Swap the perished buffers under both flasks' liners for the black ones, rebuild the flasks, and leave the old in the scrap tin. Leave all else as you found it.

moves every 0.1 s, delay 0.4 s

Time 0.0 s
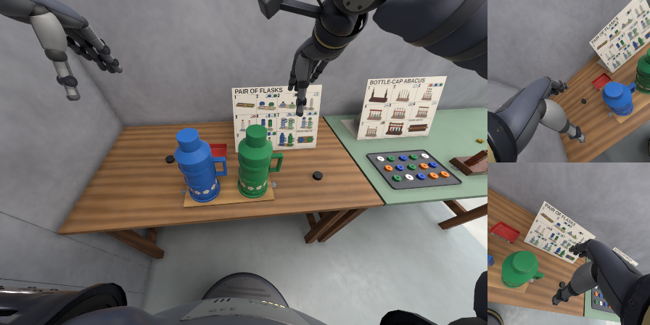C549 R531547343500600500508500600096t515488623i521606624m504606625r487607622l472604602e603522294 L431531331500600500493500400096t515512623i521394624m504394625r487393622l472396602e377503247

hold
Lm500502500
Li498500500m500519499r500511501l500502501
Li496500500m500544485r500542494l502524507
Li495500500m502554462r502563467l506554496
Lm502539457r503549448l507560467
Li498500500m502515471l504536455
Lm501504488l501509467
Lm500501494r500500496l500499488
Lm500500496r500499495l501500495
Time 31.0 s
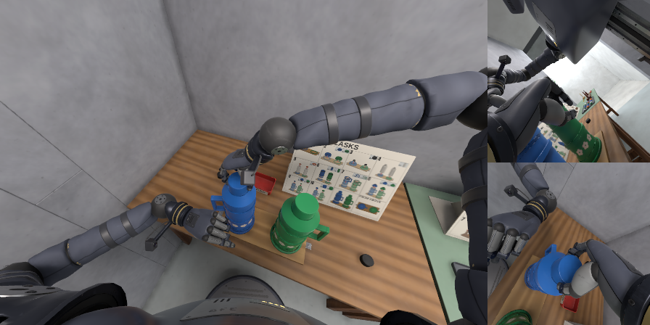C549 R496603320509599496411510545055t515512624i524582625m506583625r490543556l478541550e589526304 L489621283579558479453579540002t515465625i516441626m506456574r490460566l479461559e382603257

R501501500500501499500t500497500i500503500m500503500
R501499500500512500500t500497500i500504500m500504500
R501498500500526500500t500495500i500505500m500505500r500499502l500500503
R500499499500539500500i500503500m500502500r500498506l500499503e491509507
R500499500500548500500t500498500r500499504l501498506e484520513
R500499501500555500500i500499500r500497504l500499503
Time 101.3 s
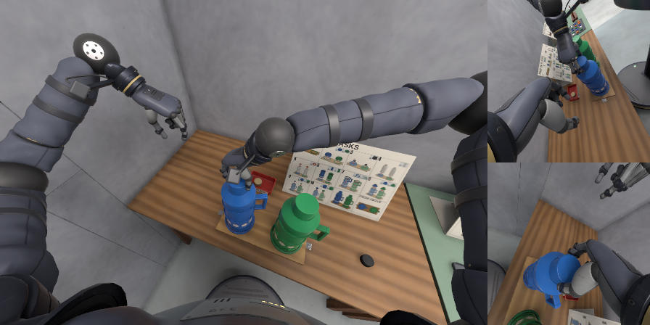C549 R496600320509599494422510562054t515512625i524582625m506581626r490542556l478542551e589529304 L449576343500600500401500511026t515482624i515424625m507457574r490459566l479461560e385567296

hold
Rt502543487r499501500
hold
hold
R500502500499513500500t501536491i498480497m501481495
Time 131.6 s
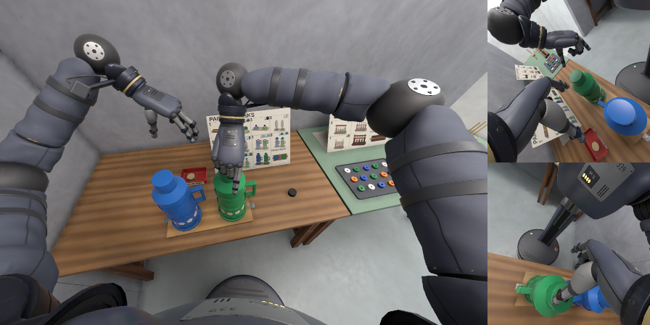C549 R496588320502599510489510401072t515488623i515606624m506543574r490540566l478540559e567537313 L449576343500600500401500511096t515512623i523394624m506394625r490459566l479461560e385567296

R506501497496506503500t500509501i500485502 L510501499500501500500t500491501i500508501m500509500
R512504494493513506500t500513501i500483502 L520502499501502501500m500512500
R519508491489522511500t500515501i500487500 L528503498501503501500t500492501i500505500m500510500
R522512489486529515500t500513500i500490499 L534504496501504501500t500495500i500504500
R518517488486532518500t500513500i500489500 L537506495501504501500t500496500i500502500m500501500
R511522487488533520500t500513500i500487500 L538507493501504501500t500491501i500504501m500503500r500500498l500499498
R504527487491534521500t500512500i500488500 L535508491501504502500t499500500i500502500m500501500r500501500l501500500
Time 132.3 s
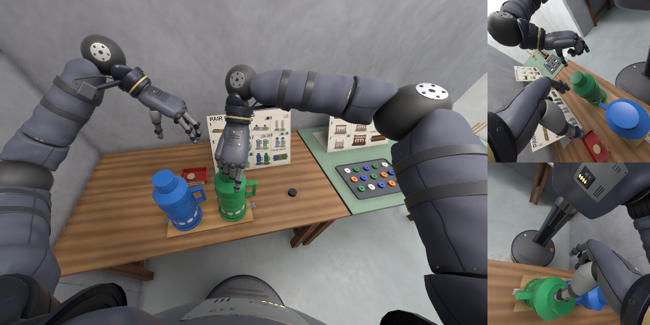C549 R498589318498600505479504402056t515496624i515592626m506543574r490540566l478540559e573539312 L453576343499600501401499512088t515505624i523402626m506402625r490459566l479461560e387568298

R499531487493535522500t500509500i500488500 L532510490500504502500t500502500r500500501l500500501
R498533487495535522500t500509500i500488500 L529512490500503502500m500499500
R499532487498535522500t500509500i501488500 L525513490500503503500
R499527488500531519500t500510500i500494500 L519511491
R498522489501525516500t500503500e517532459 L513508493501501501500
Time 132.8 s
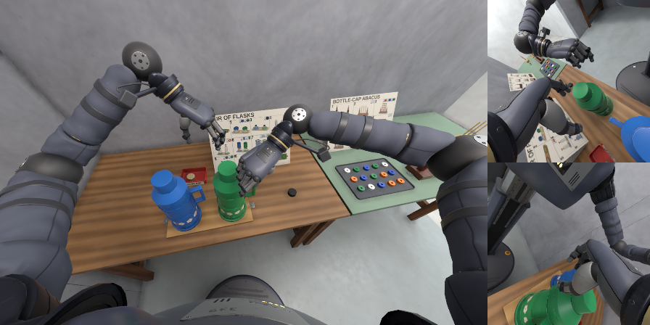C549 R504599311464593494433469433026t515517624i515574625m506543574r490540566l478540559e605558298 L472580339497600502402496520074t515496625i523407626m506408625r490460565l479461559e397570306

R497520490502522514500t501508498i502490497m500500499r500501498l501500499e509535461 L509507495500501501500
R497518492502521511500t500504500i500498500m500501500r500501500l501499500e503540459 L507508495500501502500
R498516493503518509500e498543456 L506508495500500502500
R499513494503515508500t500501500i500501500m500500501e493540457 L506505496
R500508496t501513495i502488495m500500498r500500498l500500499e494525472 L504503497500500501500
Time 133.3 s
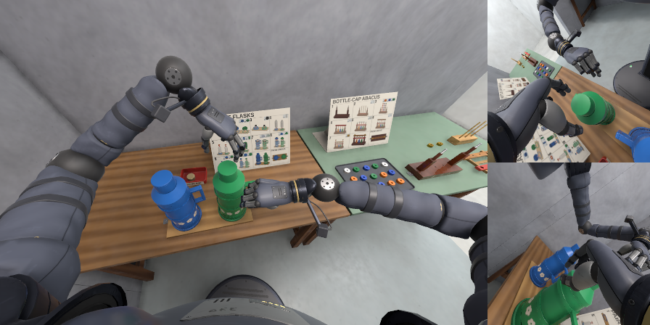C549 R501613306436574520424439479006t515530625i515560626m506543574r490540566l478540559e622578274 L484586335492600503403492524078t515500625i523407625m506407625r490460566l478461560e404573310

R499502498501503501500t500501500i500502500m500499500r500499500l500501500
Rm500500501l500500501
Rm500500501r500500501l500500501
R500501500 L499500501
hold
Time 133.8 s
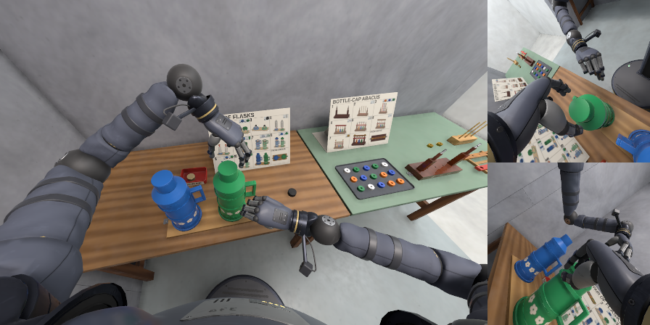C549 R501621304434562543431428498000t516540622i517551623m506544573r490541565l479539559e621598253 L488589333489599503404489525078t515500625i523407625m506407625r490460566l478461560e407574311

Le494489500
Le488476500
L500499500e485469499
Le486468498
Le489467498
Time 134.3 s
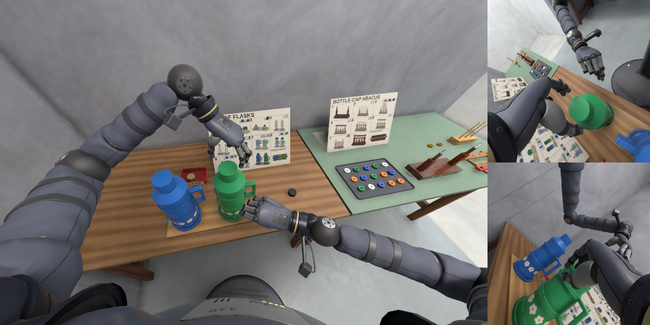C549 R501621303435562543431428498001t515535624i516558625m506544574r490540566l479539560e621598253 L487589333489599503404489525078t515500625i523407625m506407625r490460566l478461560e407574311

Le490467497
Re500500499 L500500500e493469497
Le496471497
Le497469496
R500500500 Le499469496
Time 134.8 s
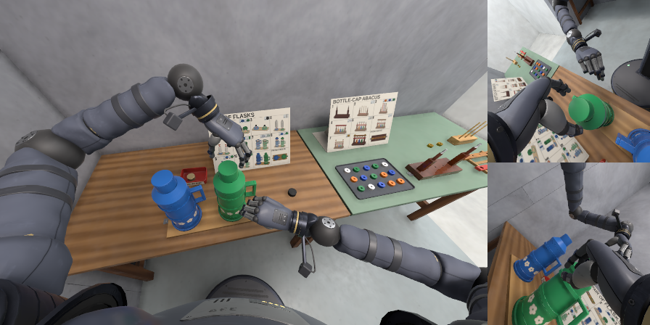C549 R501620303435562543431428498001t515535624i516558625m506544574r490540566l479539560e621598253 L487589333489599503404489525078t515500625i523407625m506407625r490460566l478461560e399554310

Le500469495
Le502469495
Le504471495
Le502481496
hold
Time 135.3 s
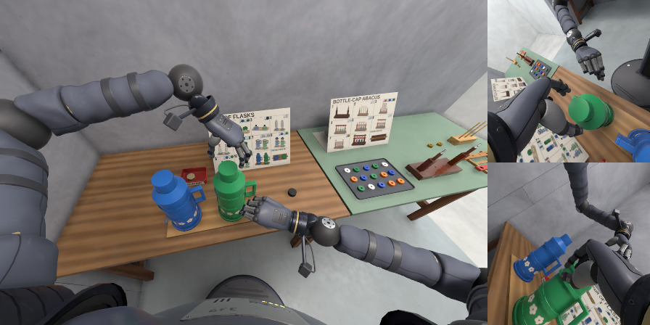C549 R501621303435562543431428498001t515535624i516558625m506544574r490540566l479539560e621598253 L487589333489599503404489525078t515500625i523407625m506407625r490460566l478461560e398541309

hold
hold
L500501500500511500500
L500503499500524500500
L500506499500537500500e519512515
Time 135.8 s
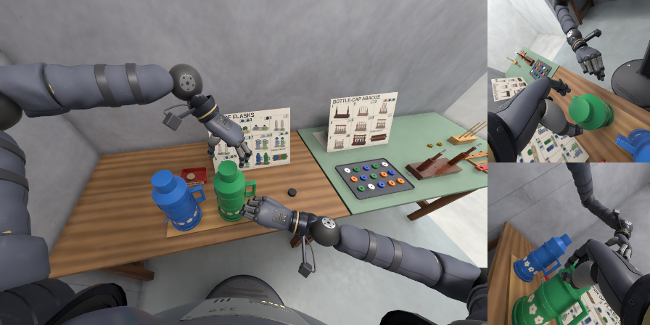C549 R501620303434562543431428498001t515535624i516558625m506544574r490540566l479539560e621598253 L487589333489599503404489525078t515500625i523407625m506407625r490460566l478461560e399529307

L500507500500547500500e527511518
L500507500500551500500e533511519
L500508499500552500500e534509517
L499507499500552501500e535507515
L499507499500552501500e533505512
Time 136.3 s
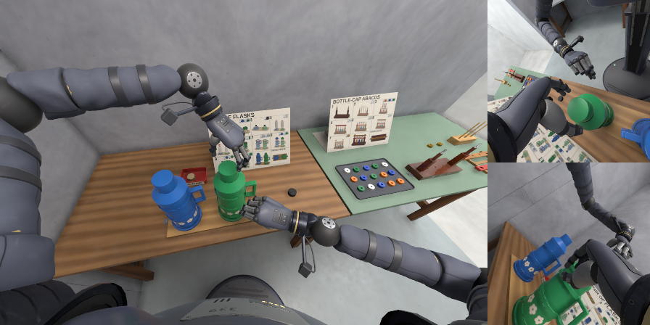C549 R501621303435562543430428498001t515535624i516558625m506544574r490540566l479539560e621598253 L487590333491599506417489554078t515500625i523407625m506407625r490460566l478461560e404533310

L499509500500548501500e529504509
L500511500500542501500e522504506
L500514500500533500500e517506505
L499516500500525500500e511505503
L499514500500517501500
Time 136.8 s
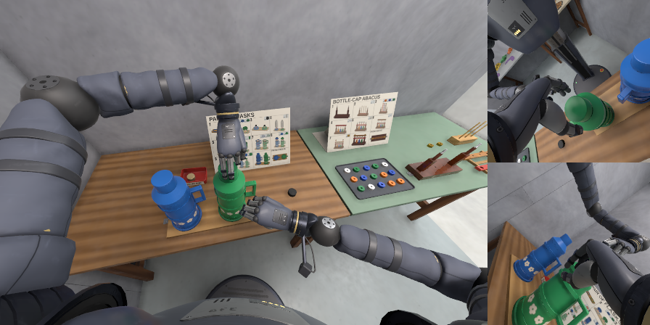C549 R501620303435562543430428498001t515535624i516558625m506544574r490540566l479539560e621598253 L487594332500599511498489599078t515500625i523407625m506407625r490460566l478461560e421538319

L500510500500511501500
L500505500500505500500
hold
hold
R500500503 Lt500496500i500504500m500504500
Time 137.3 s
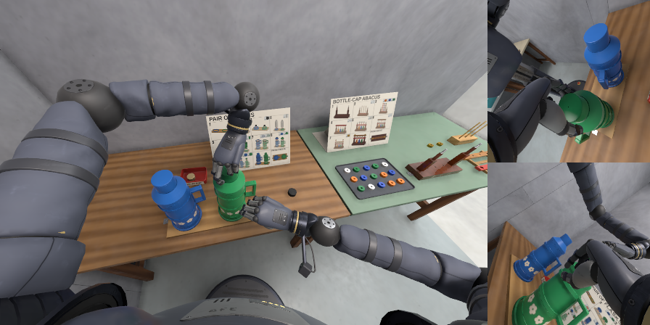C549 R501620303435562543431428498001t515535624i516558625m506544574r490540566l479539560e621598253 L487602333506599508553490584078t515500625i523407625m506407625r490460566l478461560e429541321

R500501506 Lt500489500i500512500m500512500
R500502510 Lt500489500i500512500m500512500
R500502512 Lt500489500i500511500m500512500
R499503513 Lt500501500i501500500m501500500
R499503514 Lt501485499i500507500m500506499r500500498l501500498
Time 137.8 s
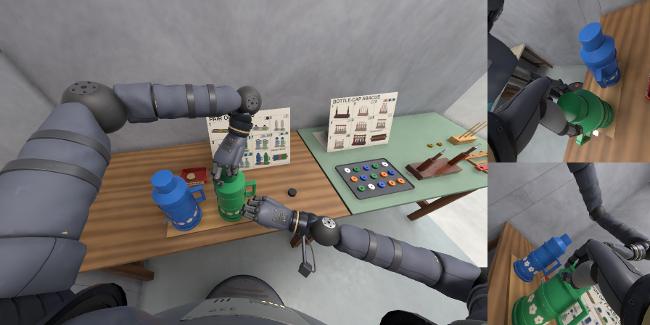C549 R501620304435562543430428498001t515535624i516558625m506544574r490540566l479539560e621598253 L487603333506599508556490582076t515499625i523408625m506408625r490460566l478461560e430541321

R500503514 L500499501t502468494i499515498m500514496r500500497l501500497
R500502513 L500497501t503457489i498521496m499520494r500500497e501492499
R500502511 L500496500501499500500i498521496r500500497l501500497e500487498
R499502510 L500494500t504457487i498525495m500523493r500500497e500488498
R495501510 L499497499r500500497l500500498e500494499
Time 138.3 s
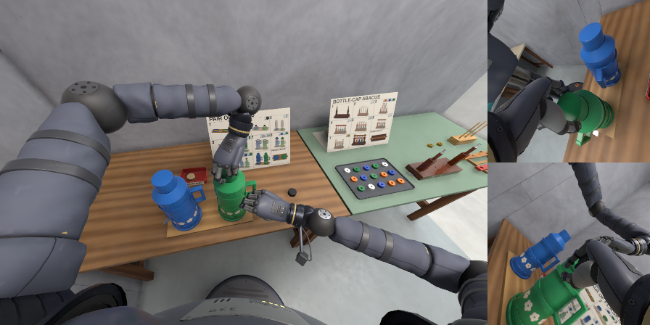C549 R501622310434562543431428498001t515535624i516558625m506544574r490540566l479539560e619599256 L487603332506599508556490582058t515491625i524417626m506418626r490460566l479461559e430541321

R492501512 L499500500r500500497l500500498
R492500511 L499506500
R494500508 L500511500r500499497l500499498
R495499504 L500513500
R497501505i499502501 L500514500500499500500
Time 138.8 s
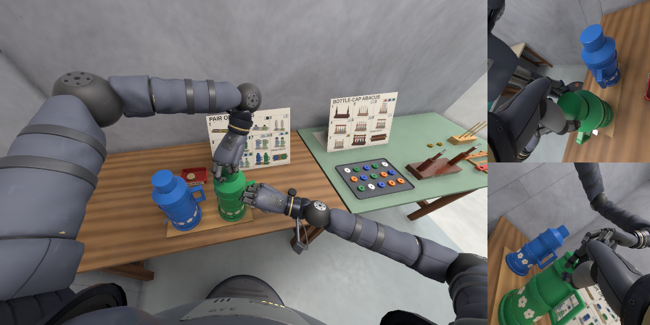C549 R500623317434562543431428498001t515535624i516558625m506544574r490540566l479539560e617600260 L487601333506599509556489582055t515488624i524418625m506419625r490460561l479461555e430537321

R502501509i499504502 L500514501499495500500i497522496m499521495r499499499l500499499
R507502513i499506502 L500513502499489500500
R510502518500501500500i498507502 L500512502499481500500e492505499
R510502520i498507502 L500511501499475499500r500499499l500499499e490505499
R507502522i497508502 L500510501499473499500e487505498
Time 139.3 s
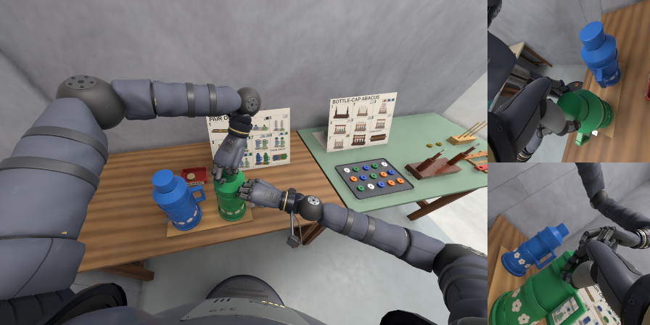C549 R497623321434562543431428498000t515535624i517554624m506544574r490540566l479539560e614600266 L487604333505599510554489583055t515490624i525420625m507421624r490459557l479460552e430539322

R506502522i497509503 L499509502499472500500e486508498
R509502518i497510503 L499509502499472500500e485511498
R514501511i497511503 L499509501499472500500e482508496
R518498505500501500500 L498508501500471500500
R522495501500503500500 L499507501500468500500
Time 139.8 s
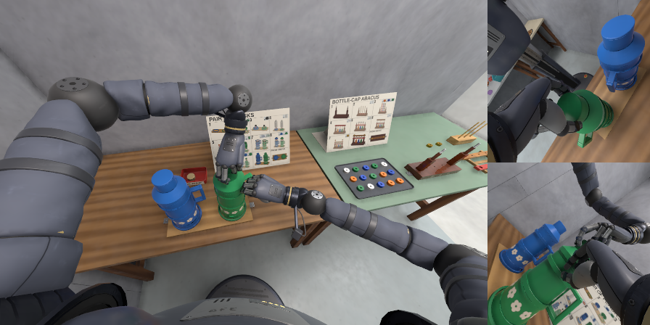C549 R501623326434562542431428497000t515535624i516554624m506544574r490540566l479539560e615599266 L487604333502599511517489598055t520492624i523421625m506423624r490458556l478458551e424540321

R531492501499508500500i501496499 L499505501500463500500e475501491
R539490506499513499500i501494498 L499504502500459500500e472497488
R541489512500519499500 L499503501500454500500e469495485
R539489517500523499500 L499502501500450500500e470490483
R537490519499525499500 L498502501500448500500
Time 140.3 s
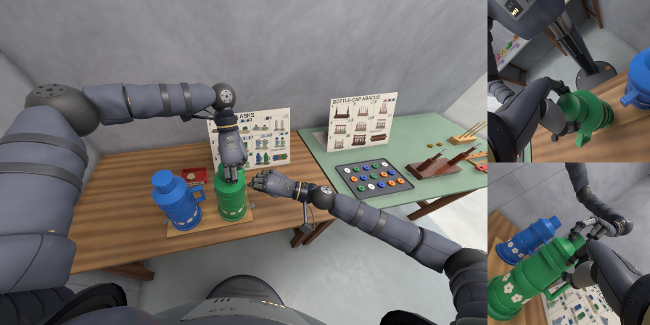C549 R512621329436562545431428500004t515535624i515565627m506544574r490540566l479539560e621596258 L488603333496599510462489592055t514491624i524421625m506421624r490458556l478458551e414541317

R536490519499524499500 L498503500500448500500e479479482
R532491517499521499500 L498503500500453500500t506456488
R527493514500519499500 L499502499500459500500
R524493513500517499500 L499503499500462500500e502469490
R520494512500514500500 L499503499500464501500
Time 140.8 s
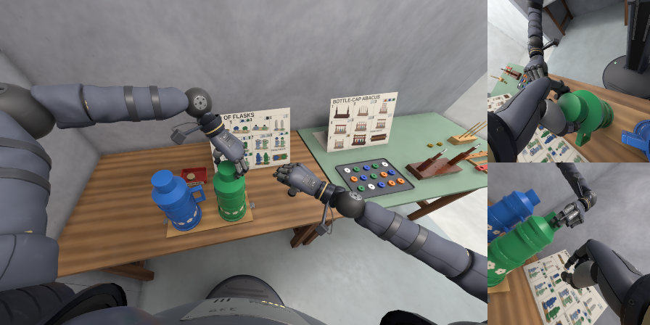C549 R534615337458564565435429528001t515535624i516559625m506544574r490540566l479539560e627592244 L488603333490599503404489528055t514490624i524420625m506421625r490458556l478458551e400534308

R516496509500511500500 L499503498499465501500e508479497
R512497506500509500500 L499503498499466501500e501502502
R509497505500507499500 L499503499500464501500e503509506
R505499503 L498503499500460501500
L499503499500457500500
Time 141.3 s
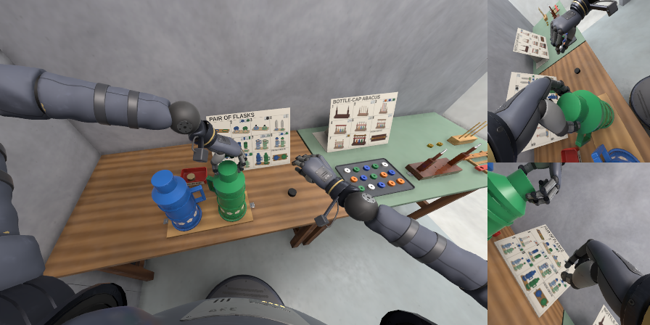C549 R549612345480565574446430547001t515535624i516559625m506544574r490540566l479539560e627593240 L487603333491599496411490456055t514490624i524420625m506421625r490458556l478458551e400520303

R501500500 L500503498499452500500e529494514
L500503498499446501500
L500503498499443501500e546493518
L501503499499442501500
L501503499499442501500e545500514
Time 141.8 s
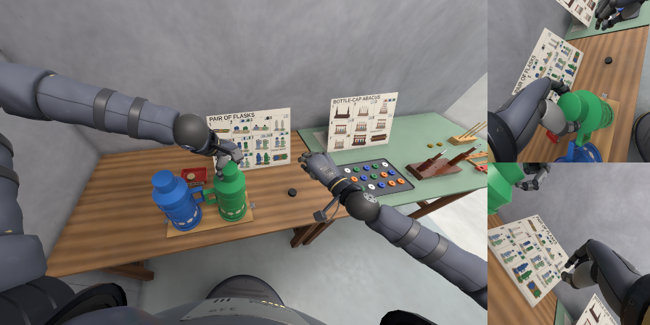C549 R553611346487565575450430551001t515535624i516559625m506544574r490540566l479539560e627593240 L487603333497600491463490408055t515490624i524420625m506421625r490458556l478458551e407521307

L501503498499442500500
L501503498499449500500t506457489
L501503499499460500500
L501503499499475500500e514503504
L502503500499489500500
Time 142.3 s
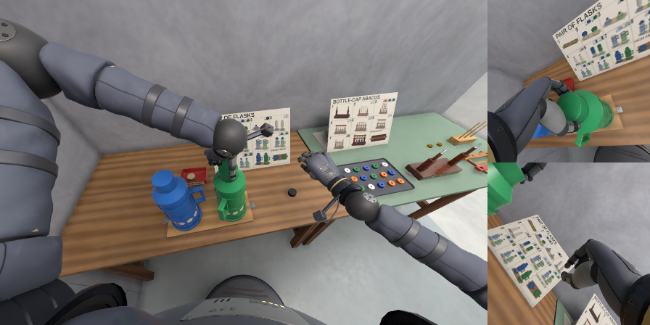C549 R553611346487565575450430551001t515535624i516559625m506544574r490540566l479539560e627593241 L487603333507599493562490423055t515490624i524420625m506421625r490458556l478458551e428519315

L502503500
hold
hold
hold
hold
